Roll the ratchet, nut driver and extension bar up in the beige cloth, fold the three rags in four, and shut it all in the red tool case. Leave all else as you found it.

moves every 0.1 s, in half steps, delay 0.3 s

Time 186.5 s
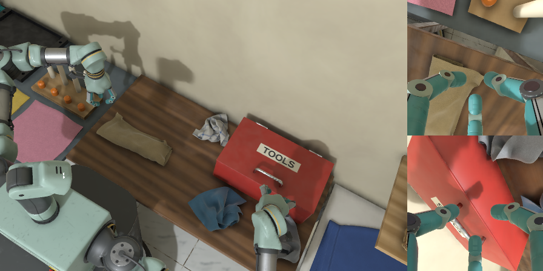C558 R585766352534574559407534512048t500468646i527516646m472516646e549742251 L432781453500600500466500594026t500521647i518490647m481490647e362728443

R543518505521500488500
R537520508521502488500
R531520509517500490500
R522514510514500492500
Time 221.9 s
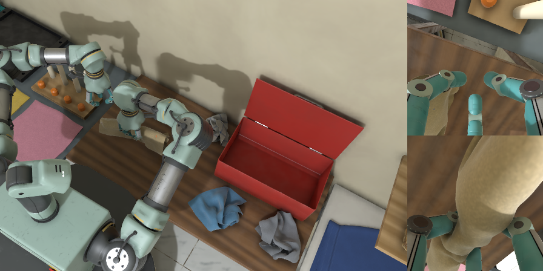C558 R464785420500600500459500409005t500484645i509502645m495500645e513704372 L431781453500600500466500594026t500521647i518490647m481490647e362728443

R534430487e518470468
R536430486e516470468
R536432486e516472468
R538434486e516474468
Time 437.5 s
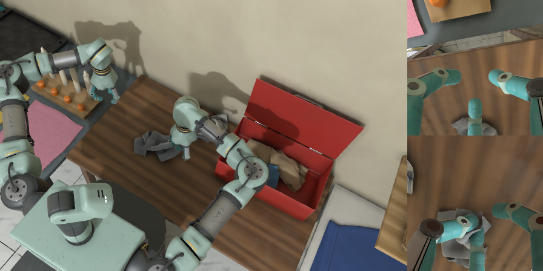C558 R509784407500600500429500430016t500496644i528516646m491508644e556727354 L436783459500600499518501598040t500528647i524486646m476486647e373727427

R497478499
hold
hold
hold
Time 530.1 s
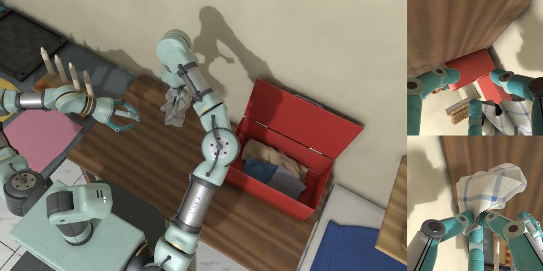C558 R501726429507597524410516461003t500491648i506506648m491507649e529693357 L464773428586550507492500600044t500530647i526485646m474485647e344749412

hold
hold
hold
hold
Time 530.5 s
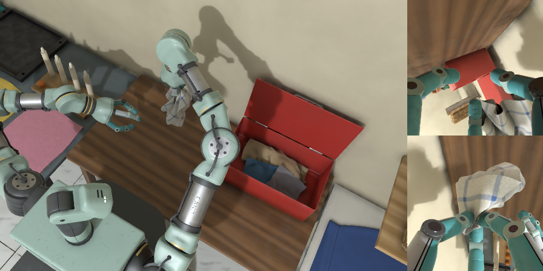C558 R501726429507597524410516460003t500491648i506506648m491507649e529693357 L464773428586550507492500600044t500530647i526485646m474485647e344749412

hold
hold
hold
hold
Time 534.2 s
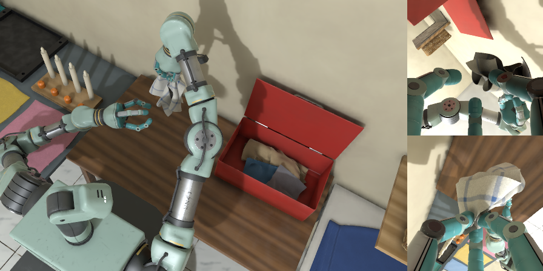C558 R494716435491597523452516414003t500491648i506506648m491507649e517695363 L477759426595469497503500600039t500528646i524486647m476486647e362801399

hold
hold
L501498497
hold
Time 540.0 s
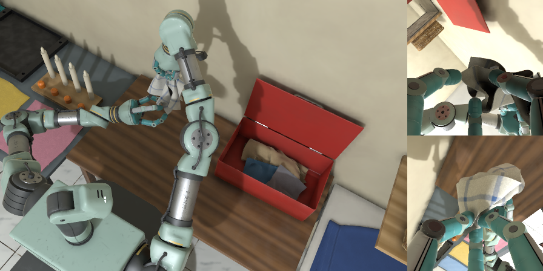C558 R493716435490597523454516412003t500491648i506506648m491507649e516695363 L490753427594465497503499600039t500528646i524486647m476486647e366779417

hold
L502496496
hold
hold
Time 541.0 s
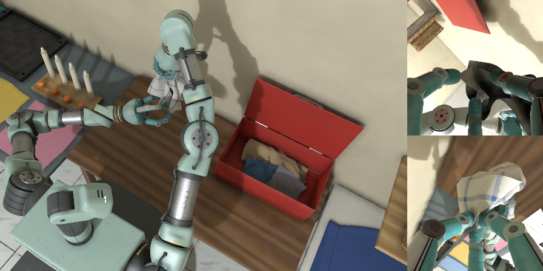C558 R493716435490597523454516412003t500491648i506506648m491507649e516695363 L493752427594465497503499600045t500531647i526485647m474485647e368779418

L501498486
L501498486
L502496487
L501496490
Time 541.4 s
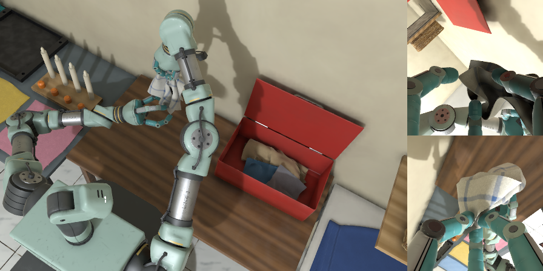C558 R493716435490597523454516412003t500491648i506506648m491507649e516695363 L492753426594465497503499600047t500532647i528484647m472484647e368781417

hold
hold
L500498496
hold
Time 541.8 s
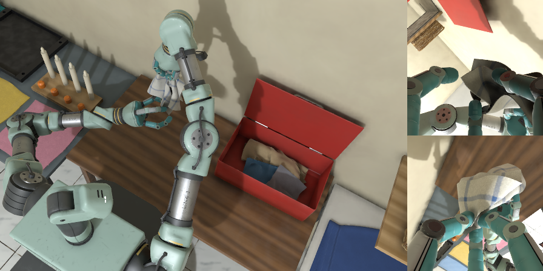C558 R493716435490597523454516412003t500491648i506506648m491507649e516695363 L493752425594465497503499600048t500532647i528484647m472484647e368782417

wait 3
L504496495t500495500i496502500m505503500
L506494494
L509494495t500495500i496502500m505503500
Lt500495500i496503500m505503500
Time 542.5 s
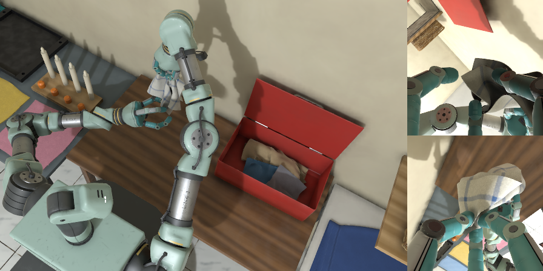C558 R493716435490597523454516412003t500491648i506506648m491507649e516695363 L492753425594465497503499600046t500531647i527484647m473485647e368782417

L505496497t500495500i496503500m505503500
Lt500495500i496503500m505503500
Lt500495500i495502500m505503500
Lt500495500i495502500m505503500
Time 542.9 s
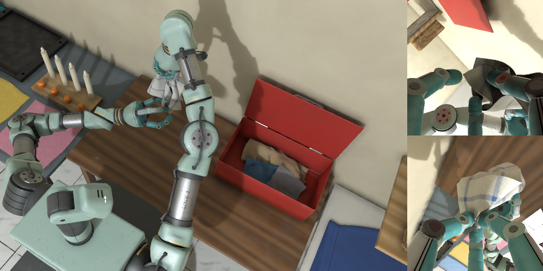C558 R493716435490597523454516412003t500491648i506506648m491507649e516695363 L493752424594465497503499600032t500524647i522488647m480488647e369782417

Lt500495500i495502500m505503500
Lt500495500i496503500m505503500
Lt500495500i496503500m505503500
Lt500495500i495503500m505503500
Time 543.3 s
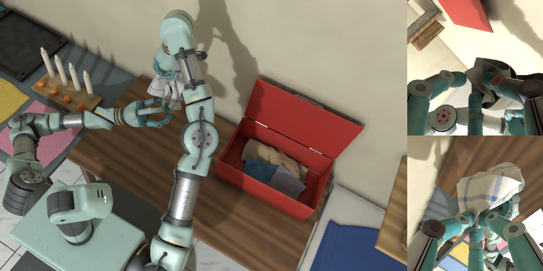C558 R493716435490597523454516412003t500491648i506506648m491507649e516695363 L494752424594465497503499600020t500517647i516490647m485492647e370782417

Lt500495500i495503500m505503500
Lt500495500i495503500m506503499
Lt500495500i495503500m506503499
Lt500494499i494503499m506504499
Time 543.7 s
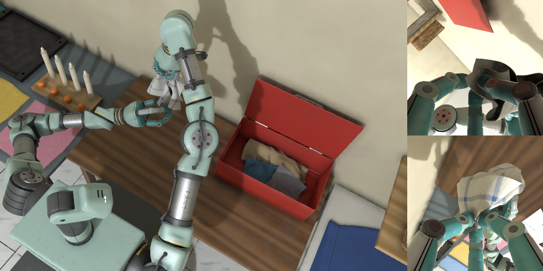C558 R493716435490597523454516412003t500491648i506506648m491507649e516695363 L494752424594465497503499600007t500511647i511494647m491495647e370782417

Lt500493499i493504499m507504499
Lt500498499i492505498m503502498
Lt500493497i492505496m508506495
Lt500486493i484510490m516511490
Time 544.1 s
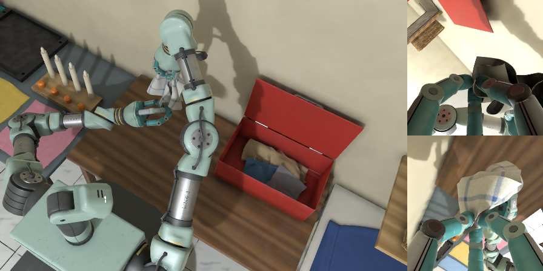C558 R493716435490597523454516412003t500491648i506506648m491507649e516695363 L494752424594465497503499600004t500510648i510494649m493495649e370782417

Lt500480489i479513484m522515484
Lt500478488i478514483m524516482
hold
hold
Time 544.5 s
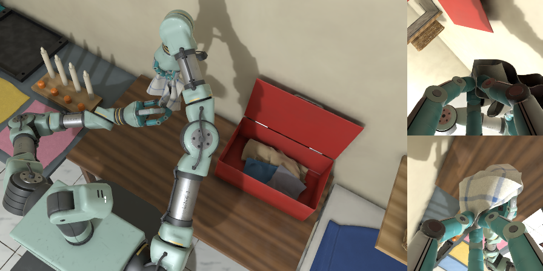C558 R493716435490597523454516412003t500491648i506506648m491507649e516695363 L494752424594465497503499600000t500510648i505495648m495495648e370782417

hold
hold
hold
hold
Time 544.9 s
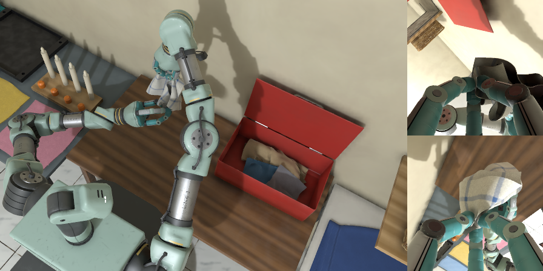C558 R493716435490597523454516412003t500491648i506506648m491507649e516695363 L494752424594465497503499600000t500509648i505495647m495495648e370782417

hold
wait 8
R507500491 L500494496499500503500
R513500490502502499500 L496490498500498504500
R525504483503504501500 L493480500499496510500
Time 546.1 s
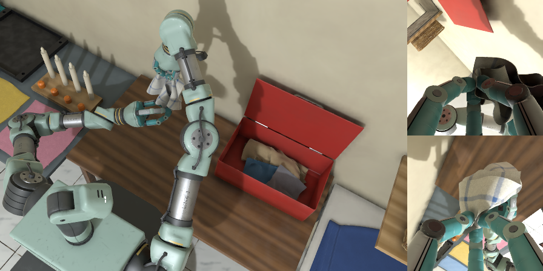C558 R493716435490597523454516412003t500491648i506506648m491507649e516695363 L494752424594465497503499600000t500509648i505495647m495495648e370782417

R533506478503506501500 L489474502499496514500
R545510473503508501500 L486466504500494519500
R550510470504510500500 L483462503500494523500
R553512468504510500500 L481460504501492525500
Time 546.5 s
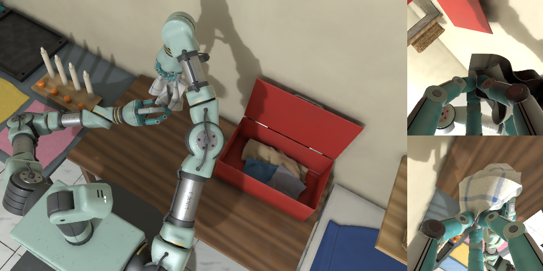C558 R496717433491597524453517414003t500491648i506506648m491507649e522696362 L493750425595470499501500600000t500509648i505495647m495495648e368781417

R555512467504510500500 L480460505499492526500
R555512467504510500500 L480460505498492524500e482440513
R554512470505510501500 L481458504498494524500e485438514
R551510472504508500500 L483462503500494523500e487436513
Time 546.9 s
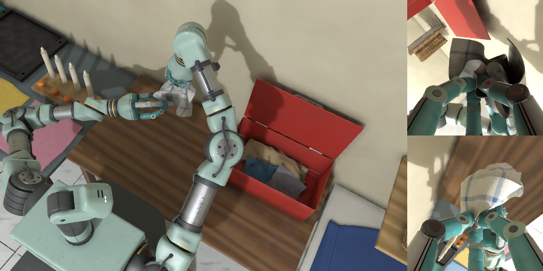C558 R505719429492596527448519417003t500491648i506506648m491507649e535698357 L490744426599483503497500600000t500509648i505495647m495495648e364773419

R543508475503508501500 L486466504501494521500
R532506479 L489474502500496516500
R521504485501504502500 L493482500499498510500
R513502490 L496490498
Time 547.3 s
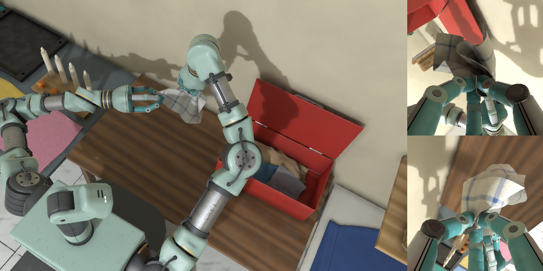C558 R514721425494595530443522421003t500491648i506506648m491507649e545700352 L486739428600497507493500600000t500509649i505495647m495495648e361762421

hold
hold
hold
R501496497502500499500
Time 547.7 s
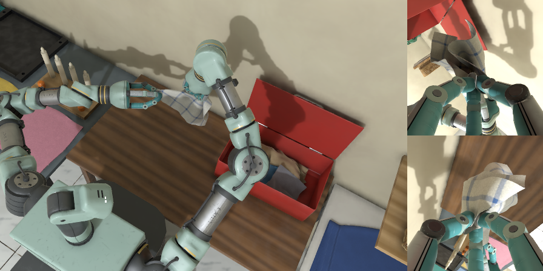C558 R517722423494595531442522422003t500491648i506506648m491507649e548701350 L485737429600502508492500600000t500509649i505495647m495495648e360758421

hold
L501496495
L503496494
hold
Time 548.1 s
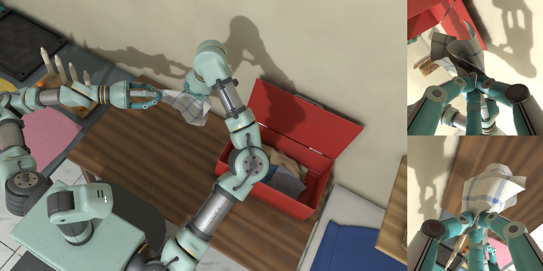C558 R517722423494595531442522422003t500491648i506506648m491507649e548701350 L485737428600502508492500600000t500509649i505495647m495495648e360758421

hold
L501498497
hold
hold
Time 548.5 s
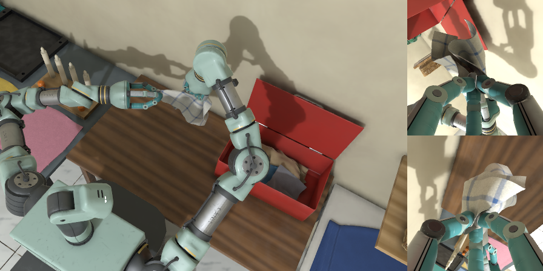C558 R517722423494595531442522422003t500491648i506506648m491507649e548701350 L486737428600501508492500600000t500509649i505495647m495495648e361758421

hold
R500500496 L501494497502498503500
R497504495502502503500 L499490498502498508500
R492512495505504504500 L497484499506500515500
R490518494507504508500 L496480500509500520500
R485524495509504511500 L493474504513500525500
R483528494510504513500 L493470504513500530500
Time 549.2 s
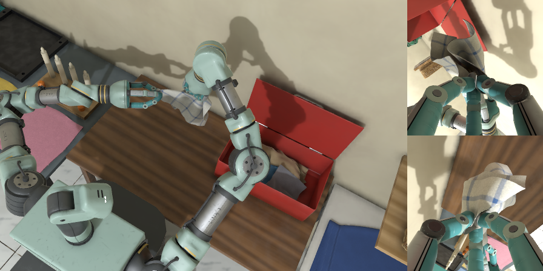C558 R516723423493594532441522423003t500491648i506506648m491507649e549702350 L485736429600505508492498600000t500509649i505495647m495495648e360756422

R481530495511506514500 L492468507512500532500
R481532495511506514500 L491466505513500534500
R481532495511506514500 L491466505515500533500
R481532495510506513500 L491466505515500533500
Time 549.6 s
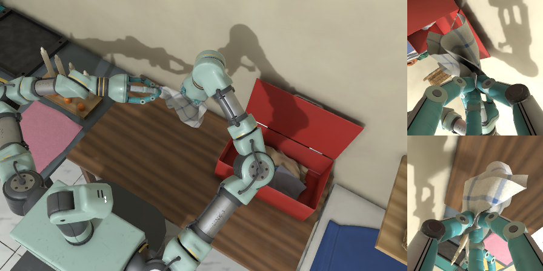C558 R513728423488592538437522425003t500491648i506506648m491507649e554708349 L484732430597521509493490599000t500509649i505495647m495495648e361745423

R480532493510506513500 L491468505515500533500
R481532495512506512500 L491468505515498533500
R481532495513506513500 L493468504515498533500
R481532495511506514500 L494466506515498533500
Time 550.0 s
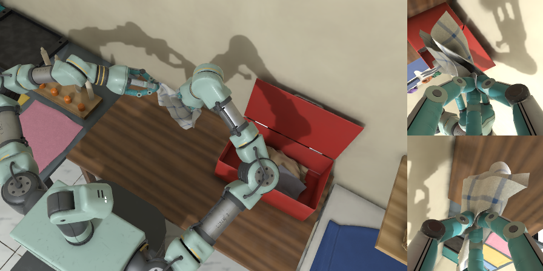C558 R510734423483588544433522429003t500491648i506506648m491507649e558715349 L482727432592538512496480598000t500509649i505495647m495495648e364734425

R483530494510506513500 L493468504514500531500
R485524495509506511500 L493472504512500528500
R488518495507504508500 L495480503508500521500
R494512497 L497486502505500513500
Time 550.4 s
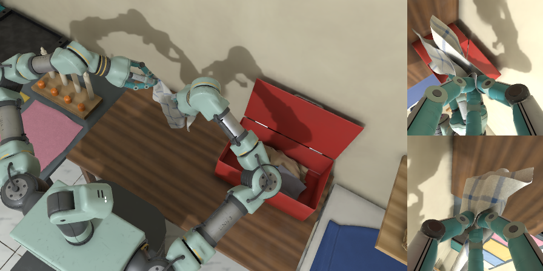C558 R506740423477584550428521433003t500491648i506506648m491506648e561723348 L480723433582554516500472596000t500509648i505495647m495495648e370723425

R496506498502500503500 L497490499
R499502498501500502500
hold
L501496497
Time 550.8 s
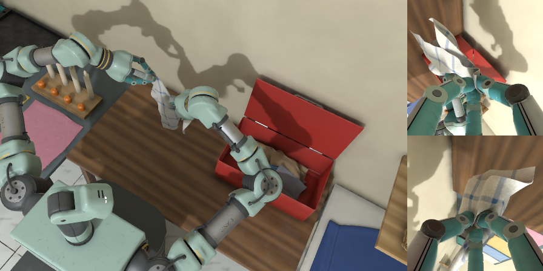C558 R504742423475581553426520435003t500491648i506506648m491506648e563727348 L480721434577561518503468595000t500509648i505495647m495494648e373718425

hold
hold
Rt500519489i479485484m522486484
Rt500506494i492493492m510493491
Rt500488498i511504498m492503497
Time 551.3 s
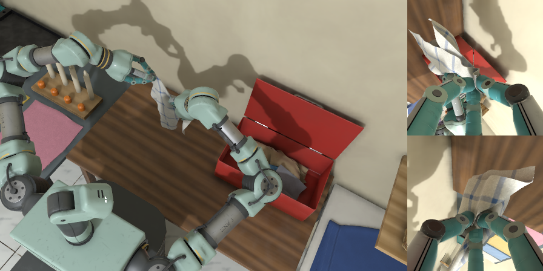C558 R504742423475581553426520435003t500491648i506506648m491506648e563728348 L480720434577561518503468595000t500509648i505495647m495494648e373718425

Rt500481499i520509499m484508499
Rt500479500i522511500m483510500
Rt500488500i515508501
R500496496t500496500i506503500m495503500
Ri501500500
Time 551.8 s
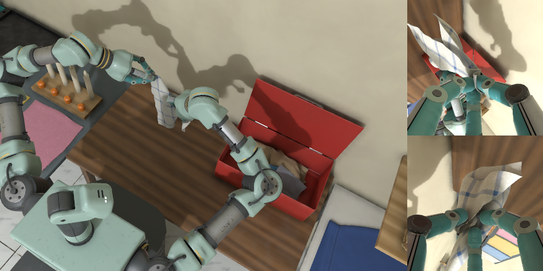C558 R504743423475581553426520435034t500474647i521512646m478512646e563728347 L480720434577561518503468595000t500509648i505495647m495495648e373718425

Rt500501500
Rm501500500
hold
hold
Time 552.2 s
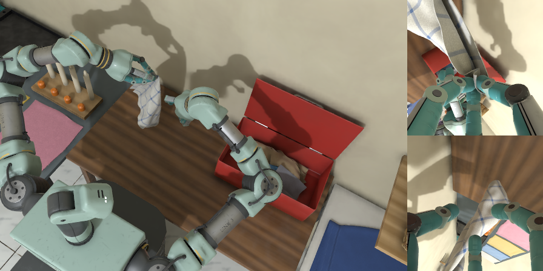C558 R504742423475581553426520435045t500470647i527515646m473515646e563727347 L480720434577561518503468595000t500509648i505495647m495495648e373718425

hold
hold
hold
hold
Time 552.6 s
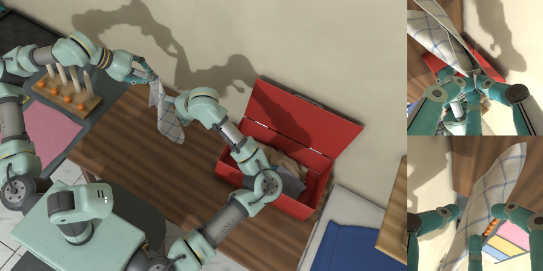C558 R504742423475581553426520435044t500470646i527515646m474515646e563727347 L480720434577561518503468595000t500509648i505495647m495495648e373718425

hold
hold
hold
hold
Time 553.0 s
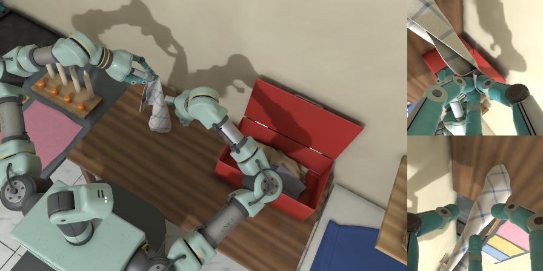C558 R504742423475581553426520435044t500470646i527515646m474515646e563727347 L480720434577561518503468595000t500509648i505495647m495495648e373718425

hold
hold
hold
hold
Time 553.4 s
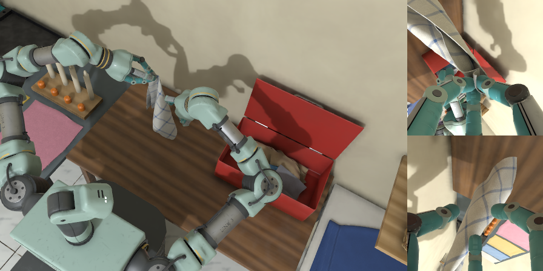C558 R504742423475581553426520435044t500470646i527515646m474515646e563727347 L480720434577561518503468595000t500509648i505495647m495495648e373718425

hold
hold
hold
hold
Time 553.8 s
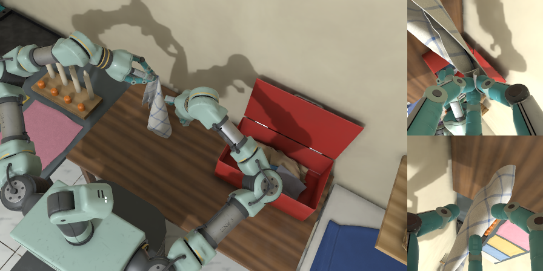C558 R504742423475581553426520435044t500470646i527515646m474515646e563727347 L480720434577561518503468595000t500509648i505495647m495495648e373718425

hold
hold
hold
hold
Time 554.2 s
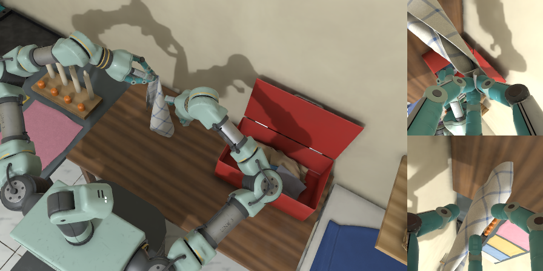C558 R504742423475581553426520435044t500470646i527515646m474515646e563727347 L480720434577561518503468595000t500509648i505495647m495495648e373718425

hold
hold
hold
hold
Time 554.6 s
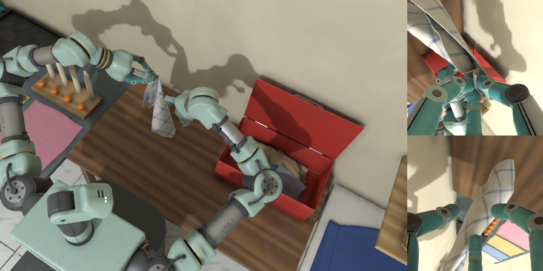C558 R504742423475581553426520435044t500470646i527515646m474515646e563727347 L480720434577561518503468595000t500509648i505495647m495495648e373718425

hold
hold
hold
hold
